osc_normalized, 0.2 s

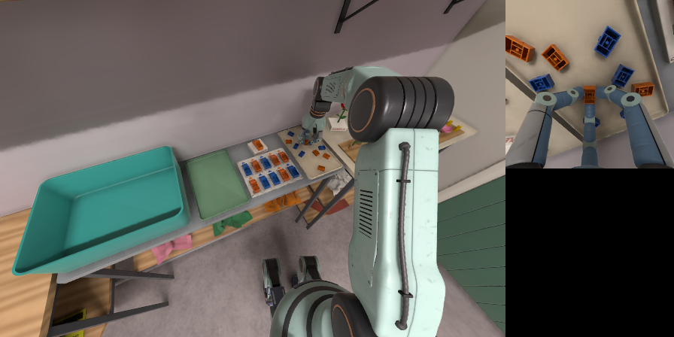R 579 -75 19, 0 0 -100, 69 73 0, 19, tips 0 -18 146, 15 9 147, -15 9 146. Camera 50 206 592, 56 -3 -83, -6 -100 0

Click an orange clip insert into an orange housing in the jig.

[0.000, 0.000, 0.000, 0.000, 0.000, 0.000, 0.94, 0.000, 0.000, 0.000, 0.000, 0.000, 0.000, 0.000, 0.000, 0.000]
